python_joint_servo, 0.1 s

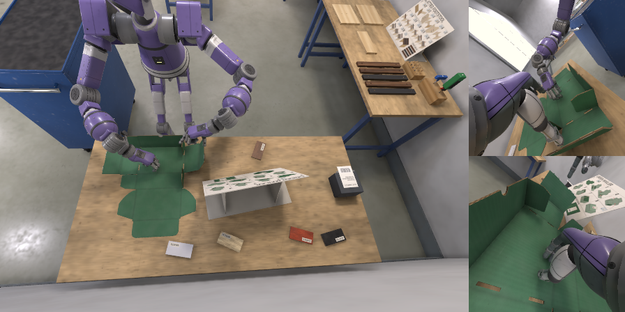R joints 73 27 -57 75 76 -60 -51, 553 -51 18, 11 -1 -99, 18 98 1, 27, tips 16 26 124, 21 68 125, 4 67 125, -12 68 122. L joints 73 54 -47 91 114 -64 -73, 516 171 165, 20 -30 -93, -2 95 -31, 69, tips 15 12 123, 15 -101 125, 7 -43 74, -10 -40 66. Torso joints 444. Base. Camera 1019 259 1039, -44 10 -89, 8 99 8
right.servo_j([1.271, 0.465, -0.989, 1.313, 1.322, -1.046, -0.888])
right.gripper.move(0.027)
right.move_thumb(0.016, 0.026, 0.124)
right.move_index(0.021, 0.068, 0.125)
right.move_middle(0.004, 0.067, 0.125)
right.move_ring(-0.012, 0.068, 0.122)
left.servo_j([1.275, 0.950, -0.822, 1.594, 1.981, -1.115, -1.266])
left.gripper.move(0.069)
left.move_thumb(0.015, 0.012, 0.123)
left.move_index(0.015, -0.101, 0.125)
left.move_middle(0.007, -0.043, 0.074)
left.move_ring(-0.010, -0.040, 0.066)
torso.move(0.444)
base.move(0.000, 0.000, 0.000)

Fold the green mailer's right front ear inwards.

right.servo_j([1.257, 0.454, -0.996, 1.279, 1.323, -1.033, -0.920])
right.gripper.move(0.036)
right.move_thumb(0.011, 0.021, 0.125)
right.move_index(0.022, 0.077, 0.127)
left.servo_j([1.280, 0.945, -0.823, 1.585, 1.980, -1.119, -1.268])
left.gripper.move(0.070)
left.move_thumb(0.015, 0.013, 0.123)
left.move_index(0.015, -0.106, 0.124)
